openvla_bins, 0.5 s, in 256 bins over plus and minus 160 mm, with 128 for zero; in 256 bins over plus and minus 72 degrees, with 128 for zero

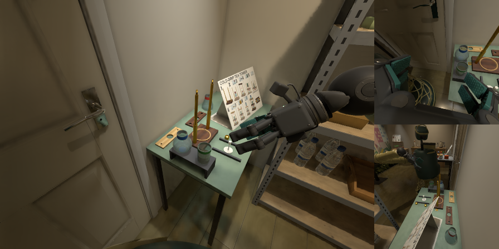R 136 33 389, -76 40 52, 49 -17 85, 112. Head 51 37. Camera 1268, 0 -80 -60

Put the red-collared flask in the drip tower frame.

87 120 140 128 118 121 255 128 128
